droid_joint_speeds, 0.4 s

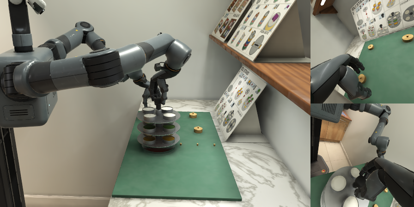R joints 91 55 -72 92 133 -74 -60, 540 -32 219, -1 1 -100, -37 93 1, 40, tips 17 18 124, 26 75 124, 6 75 125, -13 40 66. L joints 100 83 -118 128 49 -64 110, 556 264 101, 0 0 -100, -87 -50 0, 56, tips 17 -10 124, 27 -82 125, 6 -83 124, -13 -41 66. Torso joints 652. Base. Camera 344 -1139 561, 15 94 -31, 99 -16 0

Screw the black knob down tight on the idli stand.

[0.03, -0.55, 0.13, -0.67, 0.00, -0.98, -1.14, 0.58, 0.000, 0.000, 0.000, 0.000, 0.000, 0.000, 0.000, 0.000, 0.000, 0.000, 0.000, 0.000, 0.00, 0.00, 0.00, 0.01, 0.00, -0.01, 0.00, 0.41, 0.000, 0.000, 0.000, 0.000, 0.000, 0.000, 0.000, 0.000, 0.000, 0.000, 0.000, 0.000, -0.001, 0.000, 0.000, 0.000]
